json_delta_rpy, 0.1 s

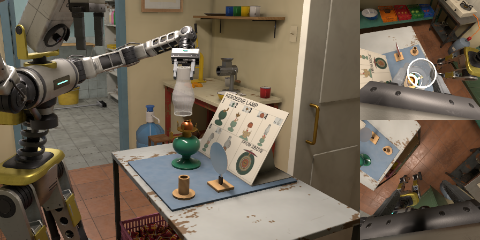R 316 -251 546, 0 0 -100, 0 -100 0, 110. L 477 285 383, 1 -70 -71, -100 -2 0, 54. Base. Camera 671 -1155 618, -14 95 -27, 99 14 1

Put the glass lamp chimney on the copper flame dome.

{"left": {"position": {"x": 2.8, "y": 0.4, "z": -6.1}, "grip": 0.36}}
